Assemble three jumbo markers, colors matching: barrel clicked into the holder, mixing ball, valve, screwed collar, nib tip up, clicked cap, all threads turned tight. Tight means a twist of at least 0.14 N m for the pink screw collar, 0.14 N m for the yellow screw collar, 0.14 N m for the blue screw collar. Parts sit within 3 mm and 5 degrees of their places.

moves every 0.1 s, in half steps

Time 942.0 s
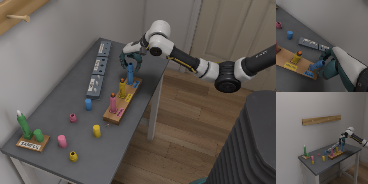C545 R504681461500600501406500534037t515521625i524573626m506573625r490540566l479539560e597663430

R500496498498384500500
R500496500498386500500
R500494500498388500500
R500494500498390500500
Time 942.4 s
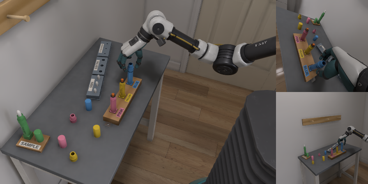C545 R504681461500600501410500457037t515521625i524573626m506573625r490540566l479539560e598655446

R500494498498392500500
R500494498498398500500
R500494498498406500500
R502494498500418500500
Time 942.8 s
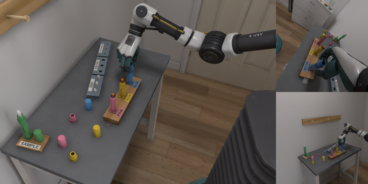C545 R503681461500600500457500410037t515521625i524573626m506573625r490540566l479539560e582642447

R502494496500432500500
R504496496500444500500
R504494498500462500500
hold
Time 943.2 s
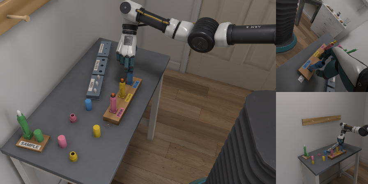C545 R503681461500600499490499401037t515521625i524573626m506573625r490540566l479539560e568626443

R506496497502496500500
hold
R504496496
Rt500507499i500494499m501495500
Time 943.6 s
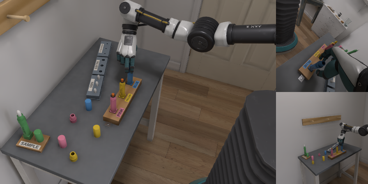C545 R503681461500600500490500400037t515521625i524573626m506573625r490540566l479539560e568626443

hold
Rt500506500i500494500
Rt500503500i500496500m500495500
Rt500503500i500496500m500495500
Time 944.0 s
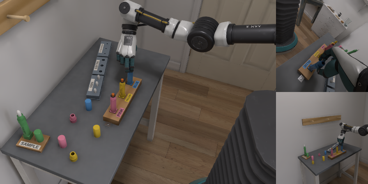C545 R503681461500600500490500401024t515527624i524566625m507566625r490540566l479539560e567625443

Rt500504500i500495500m500495500
Rt500499500i499500500m500495500
Rt500502499i499499499m500499499
Rt501507498i499497499m499498499r500500498l500500499
Rt501511497i500495499m499497498r500500497l501500497
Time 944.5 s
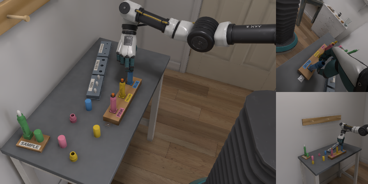C545 R503681461500600500490500401021t515528624i524565625m506564625r490540565l479539559e567625443

R504496498500504500500t501508498i500496499m500498499
R504496498500520500500m500497499r500500497
R506496497500536500500r500500497l500500498
R506496497500546502500i499496499l500500498
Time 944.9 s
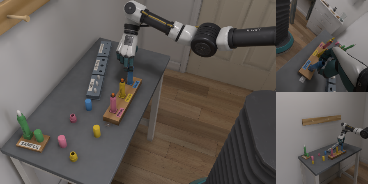C545 R503681461500600500474500403020t514529624i524565625m506563625r490540561l479539556e572632444

R504496498500560502500t502508498i499495499r500500497l500500498
R504496498500576500500t502509498m500496499r500500497l500501498
R504496496500588500500t502511498i499494499l500501498
R504496496500598500500r500501498l500501498
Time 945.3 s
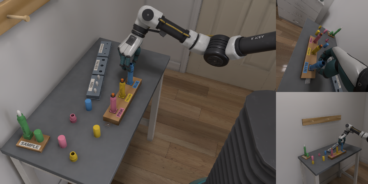C545 R504681461500600500428500430019t514529624i524564625m506563625r491540558l479540553e588646448

R504496496500606500500m500496498l500501498
R504498498500612500500t503510497r499501499
R502498496500616502500
R502498496500618502500t504510497r499501499l500501499
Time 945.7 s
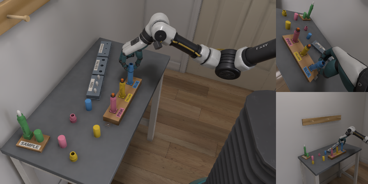C545 R504681461500600499400500500019t514530624i524564626m506563625r490541557l478541552e600658443

R502496496500618500500
R502496498502618498500
R502496496502618498500r500502499
R502498496502618498500
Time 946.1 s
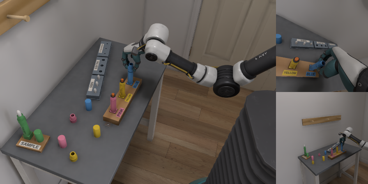C545 R504681461499600499431500572019t515530624i524564626m506564625r490542556l478542551e594663424

R500496496502618498500
R500496496502618498500
R500496496502618498500
R502496496500616498500
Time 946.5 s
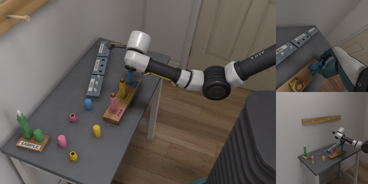C545 R504681461499600500505500600019t515530624i524564626m506563625r490543556l478542551e580656414

R502496496500610496500
R502496496500596498500
R502496496500578498500t501510498
R504494498500548500500t501508498m500496499
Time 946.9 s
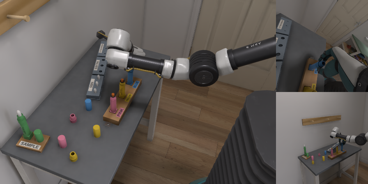C545 R504681461500600500562500579019t515530624i524564626m506563625r490543556l478542551e566640414

R504494498500522500500t500506499i499496499m500497500
Rm500497499
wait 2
Rt501504499i499498499m500498499
Rt500501500i500499500m500500501
Rt500498500i500502500m500502500
Rt500496500i500504500m500504500
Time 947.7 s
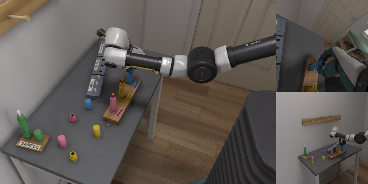C545 R504681461499600500565501576022t515528624i524565626m506565626r490543556l478542551e564637415

Rt500492500i500508500m500509500r500499502l500499501
Rm500507500r500498504l501498503
Rt500496500i500504500r500497505l501498506
Rr500499506l500499503
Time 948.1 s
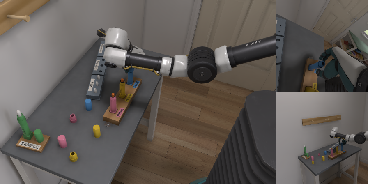C545 R504681460500600500565501576037t514521624i524573626m506572625r490541560l478540554e564637415

Rl500500502
R502496498r500500504l500500502
R502496498500486500500r500500502
R502496498500456500500r500500502
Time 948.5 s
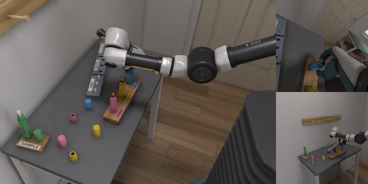C545 R504681460500600500563501577037t514521624i524573626m506572625r490540565l478540557e564638414

R502498498500424500500l500500502
R504498498502400500500
R504496500502390500500
R504496500502386500500l501499501
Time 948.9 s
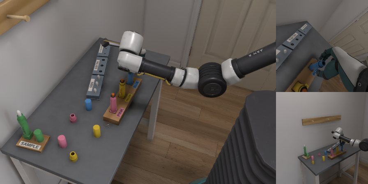C545 R504681460500600500506500600037t514521624i524573626m506573625r490541566l478540559e577654413

R502496500500382500500
R502496500500382500500
R502496500500382502500
R502496500500384502500
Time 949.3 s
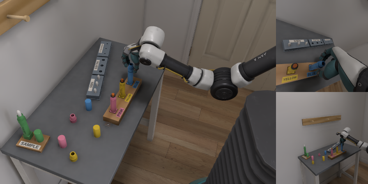C545 R504681461500600500432500573037t514521624i524573626m506573625r490541566l479539560e592663422

R502496498500384500500
R502496498500384500500
R500496498498384500500
R500496500498386500500
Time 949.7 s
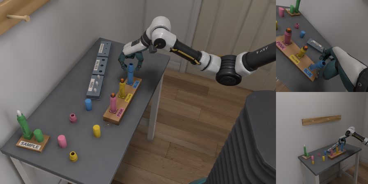C545 R504681461500600501400500502037t514521624i524573626m506573625r490541566l479539560e600660440

R500494500498388500500
R500496500498390500500
R500494500498394500500
R500494498498400500500
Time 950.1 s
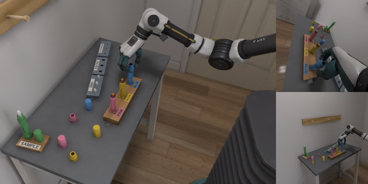C545 R504681461500600501426500433037t514521624i524573626m506573625r490541566l479539560e591649448

R502494498498408500500
R502494496500420500500
R502494496500434500500
R502494496500444500500
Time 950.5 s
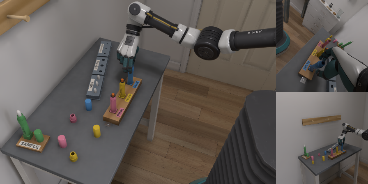C545 R503681461500600500474500403037t514521624i524573626m506573625r490541566l479539560e574635445

R504494498500462500500
hold
hold
hold
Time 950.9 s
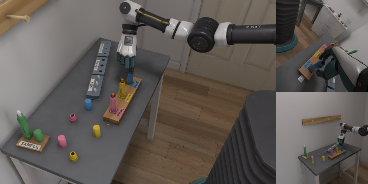C545 R503681461500600499491499400037t514521624i524573626m506573625r490541566l479539560e568626443

hold
hold
hold
R505496493
hold
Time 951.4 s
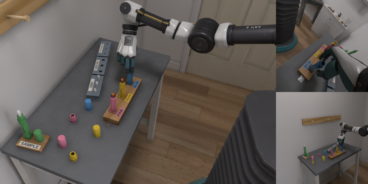C545 R504681461500600499490499400037t514521624i524573626m506573625r490541566l479539560e568627443

hold
R504496498
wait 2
Rt501505500i500494500m500495500
hold
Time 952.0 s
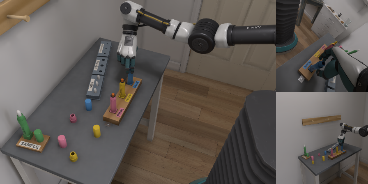C545 R504681461500600499490499400032t515523624i524570626m506570625r490541566l479539560e569627443

Rt500505500i500494500m500495500
Rt500504500i500494500m500495500
Rt500504500i500494500m500495500
Rt500504500i500494500m500495500
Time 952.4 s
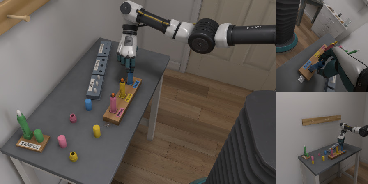C545 R504681461500600499490499400022t515527625i524564626m506564626r490541566l479539560e569627443

Rt500499500i499499500m500495500
Rt500502499i499497499m500499499
Rt501507498i499495498m500498498r500500499l500500499
Rt501511497i499494498m500498498r500500497l501500497
R504496498502508500500t501510498m500497499
R504496498502528500500r500500497
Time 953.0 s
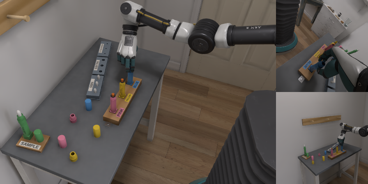C545 R504681461500600500489500401020t515528624i524563626m506563625r490540563l479539557e569628443

R504496498500544500500r500500497l501500497
R504496500500558500500t501510498m500496499
R504496500500574500500t502511497i499494498r500500497
R504496498500588500500t503512497i499493498m500495498r500501497l500500498
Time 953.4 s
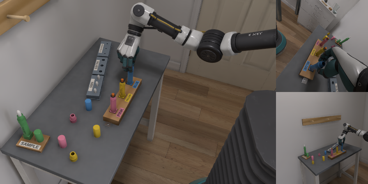C545 R504681461500600500459500409019t514528624i524563626m506563625r490540561l480539555e582642447

R504496496500598502500l500500498
R504496496500606502500r500501497l500501498
R504496498500612502500
R502496498500616500500
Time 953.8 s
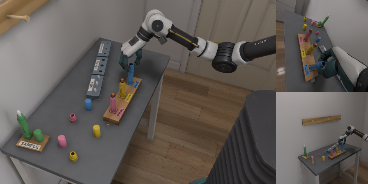C545 R504681461500600500406500465019t514529624i524562625m507563625r490541557l479540552e598655447

R502498498500616500500r499501499l500501499
R502498496500618500500
R502496496502618500500
R502496496502618498500
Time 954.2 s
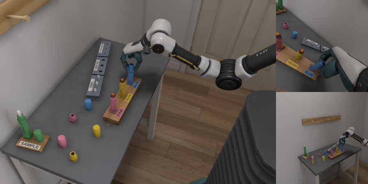C545 R504681461499600499410500543019t514529624i524562625m507563625r490542556l479541551e598663431

R502498498502618498500
R502498498502618498500t504511497m499494497r500501499l500501500
R502496496502616498500
R502496496502618498500
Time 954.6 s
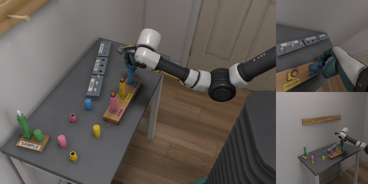C545 R504681461499600499468500595019t515529624i524562626m506563625r490543556l478542551e586660416

R500496496500616498500
R500496496500614498500
R500496496500602498500
R502494496502586498500
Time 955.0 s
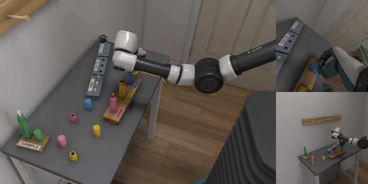C545 R504681461499600500543501590019t515529624i524562625m506563624r490543556l478542551e569645413

R504494496500558498500
R504494498500528498500
hold
Rt501511497m500496499
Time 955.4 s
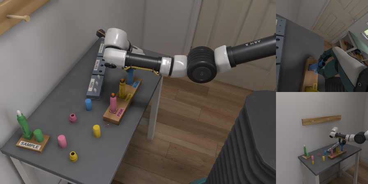C545 R504681461500600500565500576019t516528624i524562626m506562624r490543556l478542551e563637414

hold
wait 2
R500496498
hold
hold
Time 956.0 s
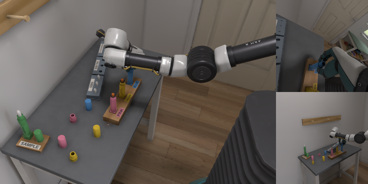C545 R504681461500600500565500576020t515528624i524563626m506563625r490543556l478542551e563636415

hold
Rt501505499i499497499m500498499
Rt500499500i500501500m500501500
Rt500498500i500502500m500502500
Rt500496500i500504500m500504500
R502496500t500492500i500510500m500509500r500499502l500499502
Rt500495500r500499504l501498503
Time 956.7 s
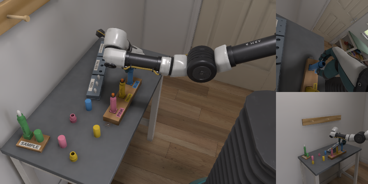C545 R504681461500600500565500576032t515522624i524570626m506570625r490542557l478541552e563636415

Ri500505500r500497505l501498506
Rr500499506l500500504
R504496498500480502500r500500504l500500503
R504496498500452502500r500500504l500500502
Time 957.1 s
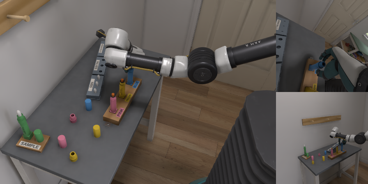C545 R504681461500600500558501581037t515521624i524573626m506573625r490541563l478540557e564638415

R504496498500422500500r500500502
R502496498500402500500r500500502
R504496498502392500500l501500501
R504496500502390500500r500500501
